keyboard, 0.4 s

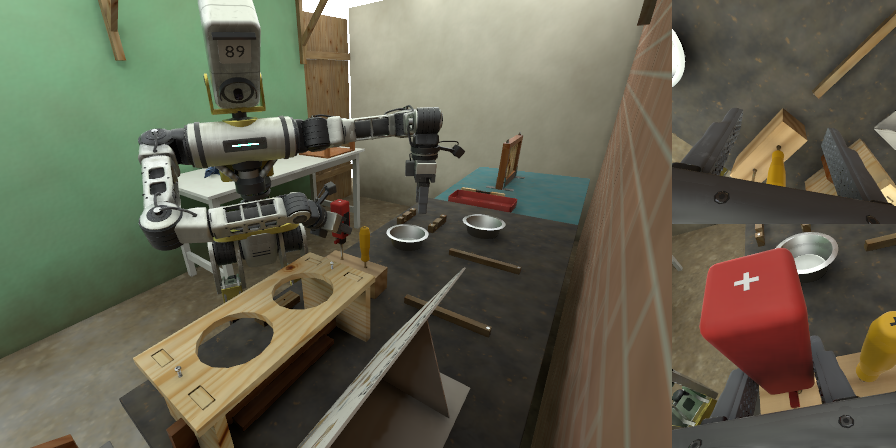R -2 386 839, 50 57 65, 80 0 -61, 42. L 213 298 786, 0 100 0, -16 0 -99, 72. Base. Camera 561, -2 40 91, 100 4 0

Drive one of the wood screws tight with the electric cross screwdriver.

R> a7 r86 s14 e2 x10
